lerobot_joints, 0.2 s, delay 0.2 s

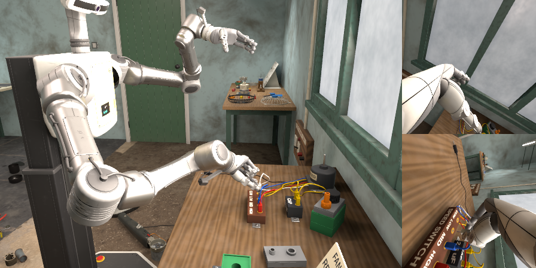R joints 31 56 -52 115 31 -33 -24, 658 -193 79, 70 -5 -71, 13 99 6, 0, tips 17 39 134, 17 61 135, 7 48 67, -12 47 59. L joints 60 46 -22 134 41 -92 119, 625 103 513, 41 -77 -49, -89 -46 -3, 104, tips 9 10 133, 25 -112 135, 7 -113 135, -11 -113 131. Torso joints 729. Base. Camera 508 -1086 547, -3 95 -30, 100 3 -2
{"right_j1.pos": 30.9, "right_j2.pos": 55.8, "right_j3.pos": -51.8, "right_j4.pos": 115.5, "right_j5.pos": 31.1, "right_j6.pos": -32.8, "right_j7.pos": -24.3, "right_grip.pos": 0, "right_thumb_x.pos": 16.6, "right_thumb_y.pos": 38.5, "right_thumb_z.pos": 133.7, "right_index_x.pos": 17.2, "right_index_y.pos": 60.9, "right_index_z.pos": 135.5, "right_middle_x.pos": 6.9, "right_middle_y.pos": 48.4, "right_middle_z.pos": 67.0, "right_ring_x.pos": -11.6, "right_ring_y.pos": 46.8, "right_ring_z.pos": 59.3, "left_j1.pos": 60.5, "left_j2.pos": 45.5, "left_j3.pos": -22.1, "left_j4.pos": 133.7, "left_j5.pos": 41.2, "left_j6.pos": -92.0, "left_j7.pos": 119.4, "left_grip.pos": 100, "left_thumb_x.pos": 8.8, "left_thumb_y.pos": 9.9, "left_thumb_z.pos": 133.1, "left_index_x.pos": 24.9, "left_index_y.pos": -112.5, "left_index_z.pos": 134.8, "left_middle_x.pos": 6.5, "left_middle_y.pos": -112.5, "left_middle_z.pos": 135.3, "left_ring_x.pos": -11.4, "left_ring_y.pos": -113.3, "left_ring_z.pos": 131.3, "t1.pos": 729.3, "forward.pos": 0.0, "left.pos": 0.0, "turn_left.pos": 0.0}

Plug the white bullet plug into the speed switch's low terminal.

{"right_j1.pos": 30.2, "right_j2.pos": 54.8, "right_j3.pos": -52.0, "right_j4.pos": 114.3, "right_j5.pos": 29.8, "right_j6.pos": -32.1, "right_j7.pos": -24.7, "right_grip.pos": 0, "right_thumb_x.pos": 20.7, "right_thumb_y.pos": 56.1, "right_thumb_z.pos": 127.5, "right_index_x.pos": 20.9, "right_index_y.pos": 42.5, "right_index_z.pos": 128.3, "right_middle_x.pos": 6.8, "right_middle_y.pos": 48.6, "right_middle_z.pos": 66.8, "right_ring_x.pos": -11.7, "right_ring_y.pos": 46.9, "right_ring_z.pos": 59.2, "left_j1.pos": 60.5, "left_j2.pos": 45.5, "left_j3.pos": -22.1, "left_j4.pos": 133.7, "left_j5.pos": 41.2, "left_j6.pos": -92.0, "left_j7.pos": 119.4, "left_grip.pos": 100, "left_thumb_x.pos": 8.8, "left_thumb_y.pos": 9.9, "left_thumb_z.pos": 133.1, "left_index_x.pos": 24.9, "left_index_y.pos": -112.5, "left_index_z.pos": 134.8, "left_middle_x.pos": 6.5, "left_middle_y.pos": -112.5, "left_middle_z.pos": 135.3, "left_ring_x.pos": -11.4, "left_ring_y.pos": -113.3, "left_ring_z.pos": 131.3, "t1.pos": 729.3, "forward.pos": 0.1, "left.pos": 0.0, "turn_left.pos": 0.0}
